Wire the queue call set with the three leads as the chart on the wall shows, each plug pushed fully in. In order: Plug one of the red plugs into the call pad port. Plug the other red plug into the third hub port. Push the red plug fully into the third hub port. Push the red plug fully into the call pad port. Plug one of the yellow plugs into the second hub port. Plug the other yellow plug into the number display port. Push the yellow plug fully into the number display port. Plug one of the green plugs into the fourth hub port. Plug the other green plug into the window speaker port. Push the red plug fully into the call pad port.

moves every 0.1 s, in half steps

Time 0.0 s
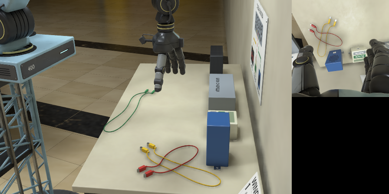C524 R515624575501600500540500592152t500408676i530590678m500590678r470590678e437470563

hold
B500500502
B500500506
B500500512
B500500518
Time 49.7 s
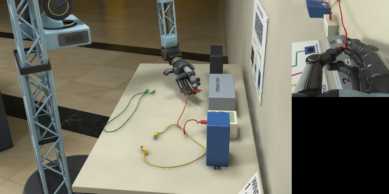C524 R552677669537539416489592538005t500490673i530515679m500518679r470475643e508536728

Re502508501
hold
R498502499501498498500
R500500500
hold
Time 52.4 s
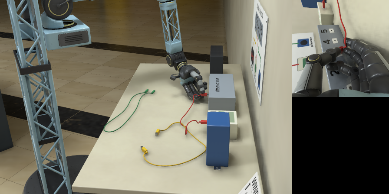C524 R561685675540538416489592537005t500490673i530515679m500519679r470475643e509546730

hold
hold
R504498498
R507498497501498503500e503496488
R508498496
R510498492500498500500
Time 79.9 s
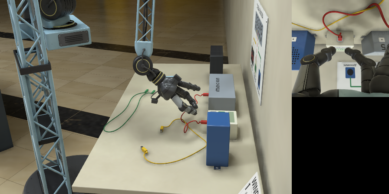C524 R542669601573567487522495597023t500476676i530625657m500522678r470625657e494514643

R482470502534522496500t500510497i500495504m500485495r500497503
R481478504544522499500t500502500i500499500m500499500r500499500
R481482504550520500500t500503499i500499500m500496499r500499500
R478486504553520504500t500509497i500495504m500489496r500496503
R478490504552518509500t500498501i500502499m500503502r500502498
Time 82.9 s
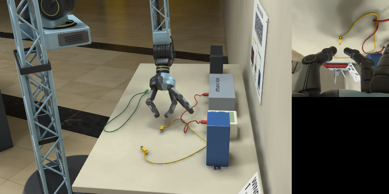C524 R510680612494583444598496483019t500478676i530625657m500520678r470624656e498510661

hold
hold
R501510496
R501522488
R502534487500502500500
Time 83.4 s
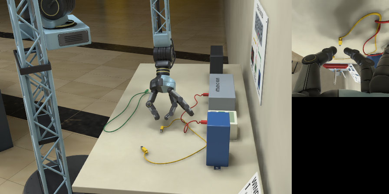C524 R510684610493583444598496483019t500478676i530625657m500520678r470624656e499512661

R501540488
R499536494
R498530499
R500522500
R500516500
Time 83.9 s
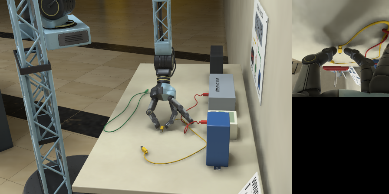C524 R510692609493583444598496482019t500478676i530625657m500520678r470624656e503521659

R502508501
hold
R500504500
hold
hold
hold
R501502503
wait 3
Rt500504500m500497500
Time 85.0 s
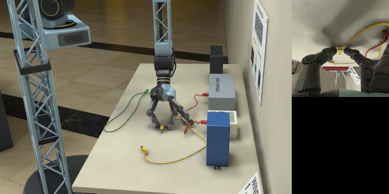C524 R510693609493583444598496482018t500478676i530625657m500520678r470624656e504521659

Rt500505500m500496500
Rm500496500
Rt500505500m500496500
Rt500505500m500496500
Rt500501500m500499500
Rt500508497i500499501m500488496r500499502
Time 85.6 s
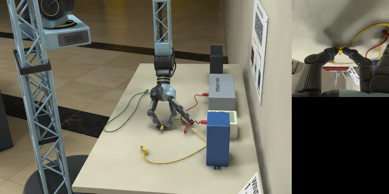C524 R510692609493583444598497482009t500483676i530625657m500515678r470625656e504521659

Rt500518492i500496504m500473487r500497503
R502504501t500528486i500492507m500460477r500493506
R502502501t500528486i500491507m500460476r500493506
R502498501i500492506r500492506
R502490501i500492506r500492506
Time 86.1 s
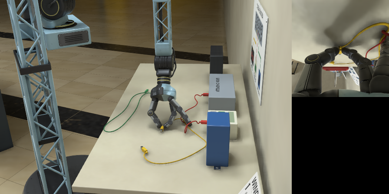C524 R510692609493583444598496482005t500485675i530614666m500513678r470616664e504521659

R500478500t500523488i500492505m500464480r500492506
R500466500t500518492i500492505m500472486r500492505
R500458500t500513495i500492505m500480491r500492505
R500454500t500512495i500492505m500481491r500492505e477456499
R500456500r500492505
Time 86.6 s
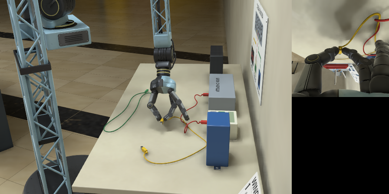C524 R510682610493583444598496482006t500485676i530602674m500514678r470604672e499513660

R498462499i500497501r500492504
R500478500r500496502
R500492500
Ri500497501r500497501
hold
Ri500498501r500498501
Ri500497501r500498500
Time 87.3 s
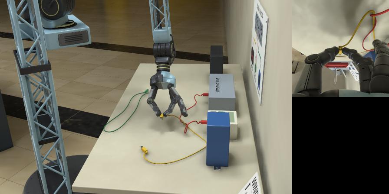C524 R510678609493583444598496482006t500485676i530597675m500514678r470595676e497508661

Ri500487505r500487505
Ri500483507r500483506
Ri500483506r500483506
Ri500482505r500482505
Ri500482504r500482504
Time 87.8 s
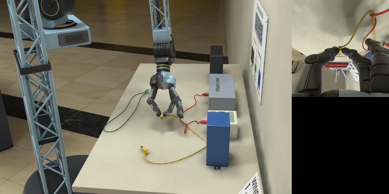C524 R510678609493583444598496482006t500485676i530576683m500514678r470575683e497508661

Ri500482503r500482503
Ri500482502r500482502
Ri500482501r500482501
Ri500482500r500482500
Ri500482500r500482499
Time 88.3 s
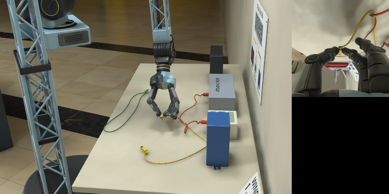C524 R510678609493583444598496482006t500485676i530548686m500514678r470547686e497508661

Ri500482499r500482498
Rt500504500i500493498r500493498
Rt500524487i500491498r500489498
Ri500487497r500483496
Rt500524487i500486497r500483496
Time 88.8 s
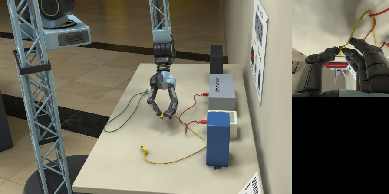C524 R510678609493583444598496482006t500487675i530530684m500516678r470525683e497508661

Rt500520489i500488497m500477490r500483495
Rt500518490i500491497r500484494
Rt500518491i500493497m500475489r500484493
Ri500493497r500485493
Ri500494497r500485492
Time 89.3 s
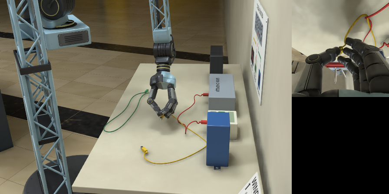C524 R510678609493583444598496482005t500489674i530520680m500517678r470499674e497508661

Rt500517491r500486491
hold
hold
hold
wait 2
Rt500504499r500506500
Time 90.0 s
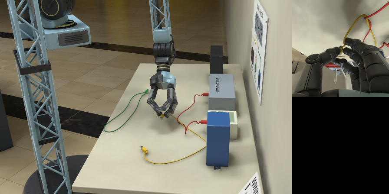C524 R510678609493583444598496482005t500489674i530517679m500517678r470486665e497508661

Rt500521488r500498496
Rr500493493
Rm500477490r500491492
Rm500476489r500493493
Rt500520490m500474489r500496494
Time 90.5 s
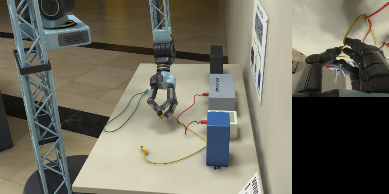C524 R510678609493583444598496482005t500490673i530517679m500518679r470479657e497508661

Rt500519490m500474488r500497495
Rr500498495
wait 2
Rr500500496
Rr500499495
Rr500499495
Rr500498494
Rr500499494
Rr500499494
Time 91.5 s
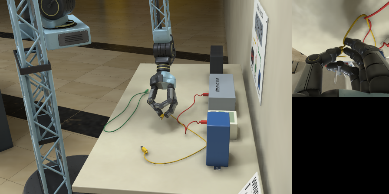C524 R510678609493583444598496482005t500490673i530517679m500519679r470474640e497508661

Rr500499495
hold
hold
R507490512504490505500
R516482526507480512500
R524474540508470517500
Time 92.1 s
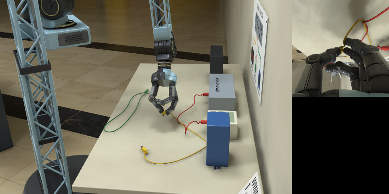C524 R513675613494584446600502492005t500490673i530517679m500519679r470474637e496506662

R530472552507462522500
R533480558506458526500e491482513
R530488559505458528500e496492509
R529498561504458527500e504502515
R531500562501458527500e510508521
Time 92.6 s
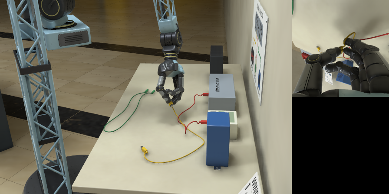C524 R521672629494585448591526532005t500490673i530517679m500519679r470474637e494502666

R531500562498458528500e515512527
R531500562496458527500e517514536
R530502563492458526500e519518540
R530502566490456525500
R530500566488458525500
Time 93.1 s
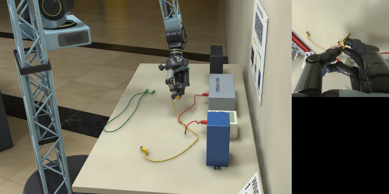C524 R529672647496580440562549561005t500490673i530517679m500519679r470474637e499506676

R531500565484458523500
R530502566483458522500
R530502566479458520500
R530502566479458517500e518534577
R529504568477458516500e515536578
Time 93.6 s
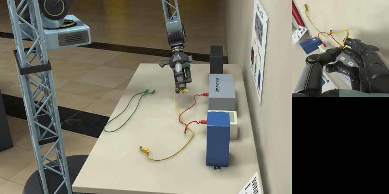C524 R538672665507568427524570568005t500490673i530517679m500519679r470474637e504514695

R534508567474458514500e514544587
R540514566472456510500e512552593
R548524564472458505500e512564593
R554532559473460504500e510572589
R549532545477468502500e508568571
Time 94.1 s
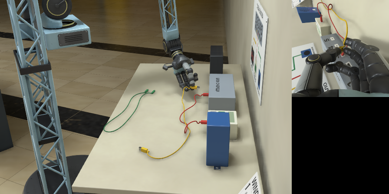C524 R551677681532550419494586551005t500490673i530517679m500519679r470474637e508529719

R538526533484476499500e504552551
R520512516491486499500e501528527
R507504504
hold
hold
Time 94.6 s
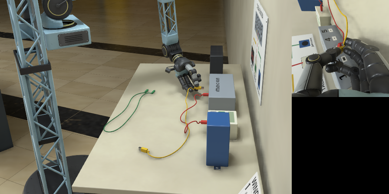C524 R555680685538545420490589545005t500490673i530517679m500519679r470474637e508536725

hold
hold
R506506506
R511516512
R518524520
R523526520499500497500
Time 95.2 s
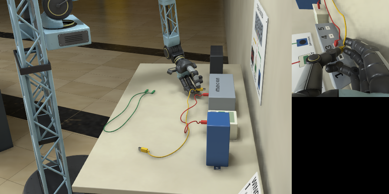C524 R558683688539545420491589545005t500490673i530517679m500519679r470474637e509540727

R523516513
R519506503
R516500498
R512500496
R508500498
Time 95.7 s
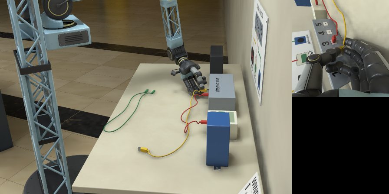C524 R563685688539545419491589545005t500490673i530517679m500519679r470474637e510543727

R506498499
hold
hold
R503500499
hold
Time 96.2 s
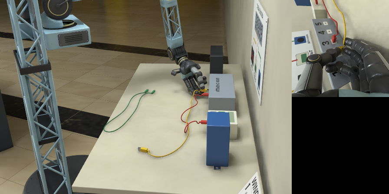C524 R563685688539545420491589545005t500491672i530517679m500519679r470474637e510543727

hold
R504498498500498500500
R508498496
R511498495
R512498493
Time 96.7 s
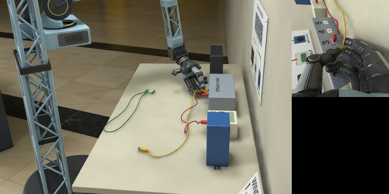C524 R564685688539545420491589545005t500491672i530517679m500520679r470474637e510543727

R511498495
R512498493
R514498493e503500488
R514498493
R517498492
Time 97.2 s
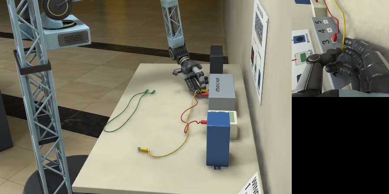C524 R565684688539545420490589545005t500493671i530517679m500521679r470474637e510543726

R519498493
R514500493
R512500493501498498500
R509500497
R507500497
